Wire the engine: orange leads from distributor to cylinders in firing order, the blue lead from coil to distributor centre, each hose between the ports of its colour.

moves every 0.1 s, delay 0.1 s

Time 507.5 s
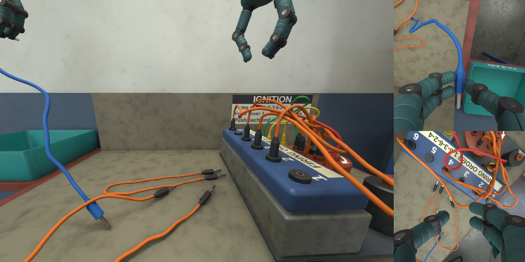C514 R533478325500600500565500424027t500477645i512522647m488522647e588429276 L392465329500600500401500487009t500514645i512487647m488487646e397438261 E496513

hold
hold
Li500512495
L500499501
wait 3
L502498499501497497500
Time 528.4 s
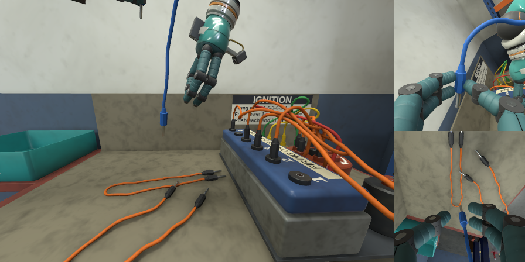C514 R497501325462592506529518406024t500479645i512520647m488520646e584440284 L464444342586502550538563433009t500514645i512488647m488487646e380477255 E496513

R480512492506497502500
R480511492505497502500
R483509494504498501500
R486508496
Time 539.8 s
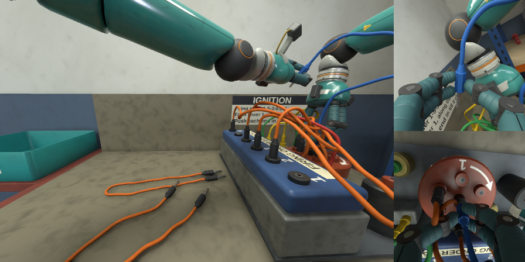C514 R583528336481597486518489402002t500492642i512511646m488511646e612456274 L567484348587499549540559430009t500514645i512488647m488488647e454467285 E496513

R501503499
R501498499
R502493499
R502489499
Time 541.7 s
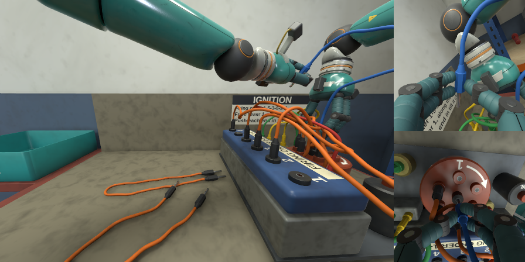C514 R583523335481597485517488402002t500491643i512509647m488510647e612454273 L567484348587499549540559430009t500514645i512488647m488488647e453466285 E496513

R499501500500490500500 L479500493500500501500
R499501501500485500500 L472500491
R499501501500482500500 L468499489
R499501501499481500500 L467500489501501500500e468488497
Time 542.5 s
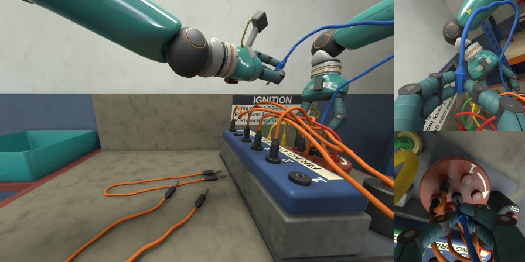C514 R583524336489597478557488419002t500491643i512509646m488510647e608456277 L545484340587500549539561431009t500514645i512488647m488488647e431456283 E496513

R499501500500481500500 L467499489501500500500
R499501500500481500500 L467499489
R499500500500480500500 L471499491501501501500
R499500500500480499500e494497503 L478499493
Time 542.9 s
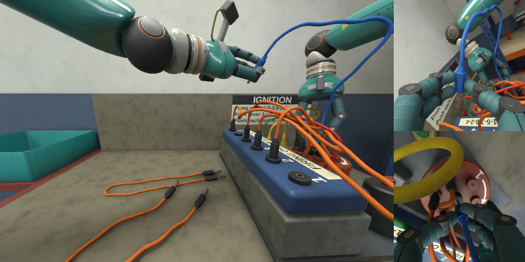C514 R583524336495597476577488438002t500491643i512509646m488510647e606456279 L530483335587500550539562431009t500514645i512488647m488488647e417455279 E496513

R499501500500480499500 L486500495
R499501499500480500500
R499501499500483500500
R499501499500487500500
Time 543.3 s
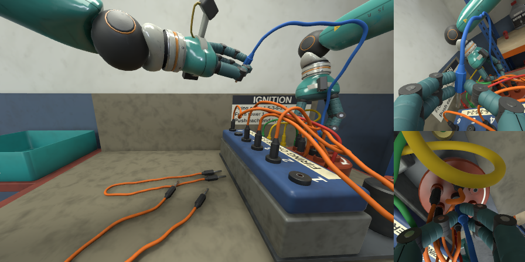C514 R583524336502597475592488463001t500491643i512509646m488510647e604456280 L524483332587501549538562431009t500514645i512488647m488488647e410455276 E496513

R499501499500491499500 L500500500
hold
hold
hold
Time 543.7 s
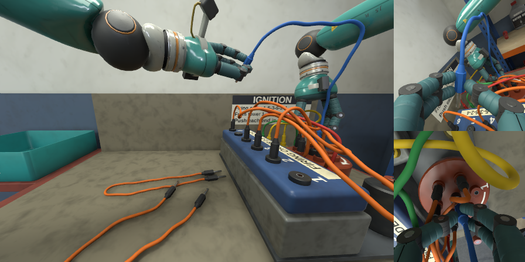C514 R583524336506597476596488476001t500491643i512509646m488510647e603456280 L524483332587501549538562431009t500514645i512488647m488488647e410455276 E496513

hold
hold
L500499500
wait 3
R500504500
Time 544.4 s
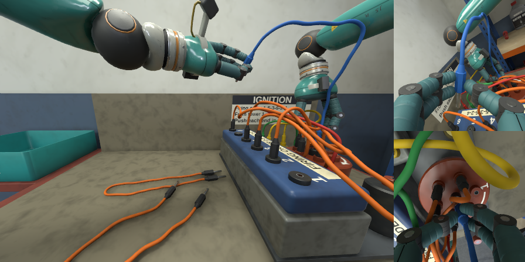C514 R583524336506597476596488475001t500491643i512509646m488510647e603456280 L524483332587501549538562431009t500514645i512488647m488488647e410455276 E496513

R500508500
R500512500
R500515500 L500500501
R501514500
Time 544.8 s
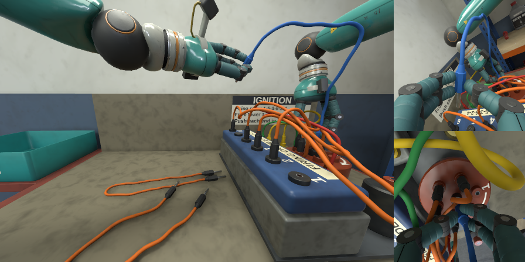C514 R582525336505597476596488475001t500491643i512509646m488511646e603456281 L524483332587501549538562431009t500514645i512488647m488488647e410455276 E496513

hold
hold
hold
hold
hold
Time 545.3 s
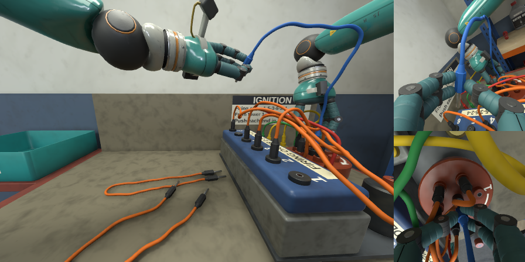C514 R582526336506597476596489476001t500491643i512509646m488511646e604457281 L524483333587501549538562431009t500514645i512488647m488488647e410455276 E496513

hold
L501500502
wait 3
R502509500
R501510500
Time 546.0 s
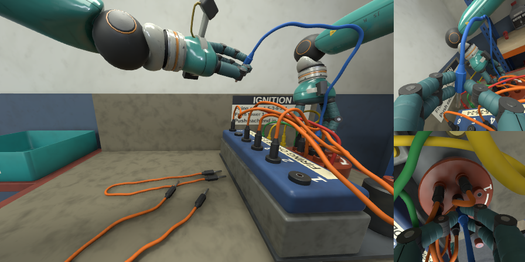C514 R582526336506597476596488476001t500491643i512509646m488511646e604457281 L524483333587501549538562431009t500514645i512488647m488488647e410455276 E496513

R502513500 L501500501
R502517500
R502520500
R503521499
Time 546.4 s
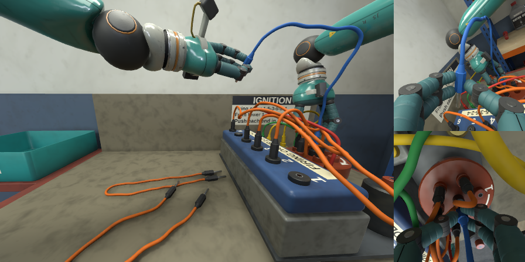C514 R582527336506597477596488476001t500491643i512509646m488511646e604457281 L524483333587501549538562431009t500514645i512488647m488488647e410455276 E496513

R503521499
hold
hold
hold
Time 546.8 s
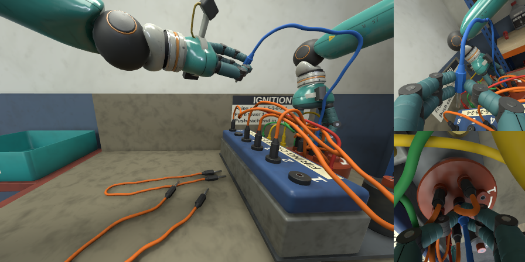C514 R582529336506597477596489476001t500492642i512510646m488511646e604458281 L524483333587501549538562431009t500514645i512488647m488488647e410455276 E496513

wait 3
R503509500
R503506500
R503503500
R503500500
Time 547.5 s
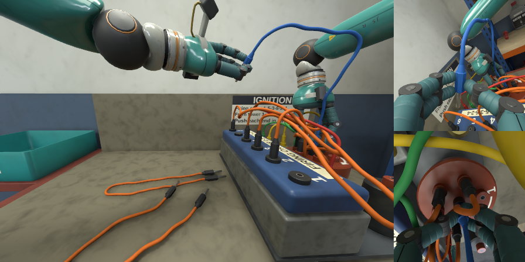C514 R582529336506597477596489476002t500491642i512510646m488511646e604458281 L524483333587501549538562431009t500514645i512488647m488488647e410455276 E496513

hold
hold
hold
hold
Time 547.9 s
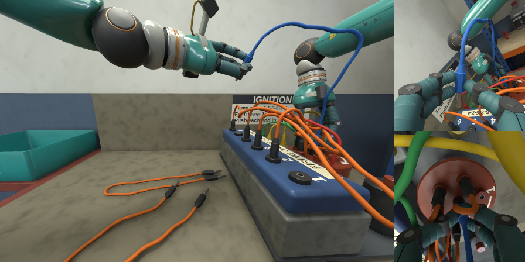C514 R582529335506597476596489476002t500491643i512509646m488510647e604458280 L524482333587501549538562431009t500514645i512488647m488488647e410454276 E496513

R502501500
hold
L501502500
L500503499
hold
L500502500
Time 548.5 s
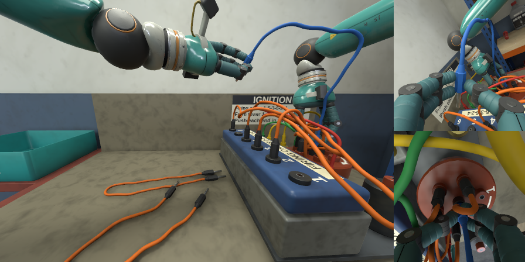C514 R582529335506597476596489476002t500491643i512509646m488510647e604458280 L524483332587501549538562431009t500514645i512488647m488488647e410455276 E496513

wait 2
Rt500518490i500482491m500482491
Rt500509495i500491495m500490495
Rt500496501i500503499m500502499
Rt500490502i500509500m500508500
Rt500490503i500510501m500509500
R501502500499500500500t500490502i500509501m500508500
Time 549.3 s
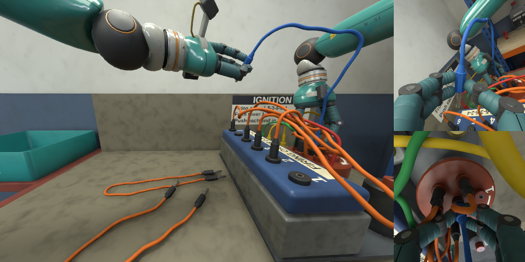C514 R582528335506597476596488476011t500485644i512513646m488514646e604458280 L524483333587501549538562431009t500514645i512488647m488488647e410455276 E496513

Rt500492502i500504500m500503500
Ri500501500
hold
hold
R499499501
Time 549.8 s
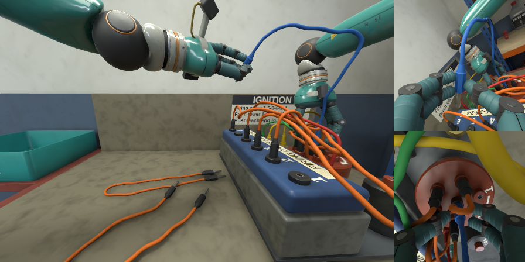C514 R582528335505597476596489476023t500479646i512519647m488519646e604458280 L524483333587501549538562431009t500514645i512488647m488488647e410455276 E496513

R499493501
R498486502t500498501
R498478504t500499501
R499472507
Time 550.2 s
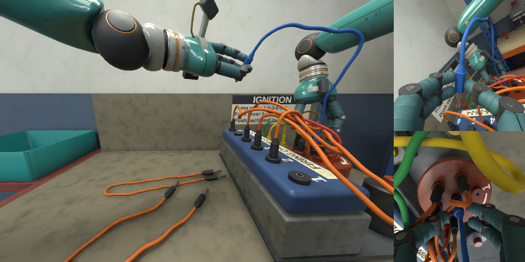C514 R582523336505597475596489476025t500477646i512519647m488519646e603456280 L524483333587501549538562431009t500514645i512488647m488488647e410455276 E496513

R501468510t500501500e488486503
R502465512
R500461514t500502499
R497460515t500502499
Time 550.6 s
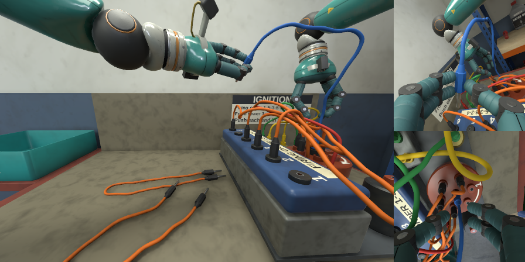C514 R583509340505597475596489476024t500478646i512519647m488519646e599451282 L524483333587501549538562431009t500514645i512488647m488488647e410455276 E496513

R495461516t500502499
R494466514
R495476510
R497486506
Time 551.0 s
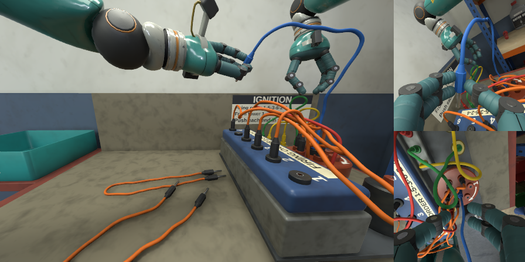C514 R581494346505597475596489476022t500480645i512519647m488519646e586448286 L524483333587501549538562431009t500514645i512488647m488488647e410455276 E496513

R499494502
hold
Lt500486494i500509497m500512494
hold
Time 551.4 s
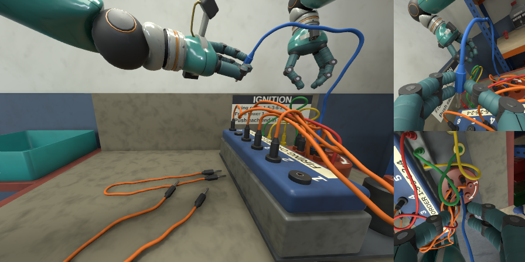C514 R580491347505597475596488476022t500480645i512519647m488519646e581448288 L524483333587501549538562431009t500514645i512488647m488488647e410455276 E496513

hold
hold
R501501501 L500499500
hold
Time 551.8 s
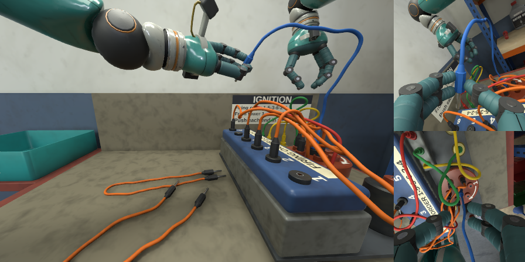C514 R580491347506597476596488476022t500480645i512519647m488519646e581448288 L524483333587501549538562431009t500514645i512488647m488488646e410455276 E496513

hold
L499500500
hold
R499500500t500497500i500503500m500502500
